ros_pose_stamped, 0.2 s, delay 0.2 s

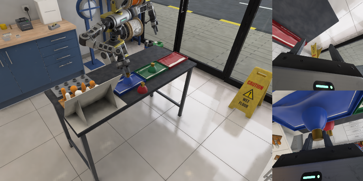R 467 -461 112, 61 -25 -75, 37 93 0, 33. L 343 296 202, 33 10 -94, -31 95 -1, 80. Base. Camera 1182 -1470 967, -41 65 -64, 85 53 0
right_pose: {position: {x: 0.4672, y: -0.4610, z: 0.1115}, orientation: {x: 0.175, y: 0.919, z: -0.069, w: 0.346}}
right_gripper: {position: 0.0330}
left_pose: {position: {x: 0.3426, y: 0.2962, z: 0.2018}, orientation: {x: -0.155, y: 0.973, z: 0.022, w: 0.173}}
left_gripper: {position: 0.0798}
base: {forward: 0.0000, left: 0.0000, turn_left: 0.000}

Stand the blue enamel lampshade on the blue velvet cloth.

right_pose: {position: {x: 0.4665, y: -0.4605, z: 0.1040}, orientation: {x: 0.175, y: 0.919, z: -0.069, w: 0.346}}
right_gripper: {position: 0.0250}
